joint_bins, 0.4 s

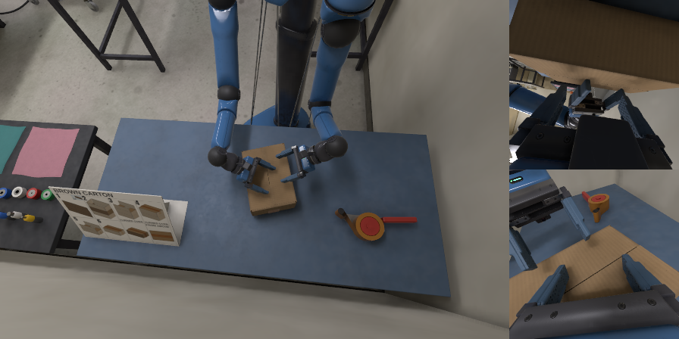R joints -24 29 78 57 -87 111, 518 186 122, -16 84 -51, 98 19 0, 94. L joints 29 -2 127 58 -103 123, 457 217 147, 50 -66 -56, 80 60 0, 94. Torso joints 619. Base. Camera 782 330 1067, -28 -21 -94, -47 88 -6

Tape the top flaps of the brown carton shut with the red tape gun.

128 128 128 128 128 128 255 151 143 122 123 110 114 218 128 128 128 128
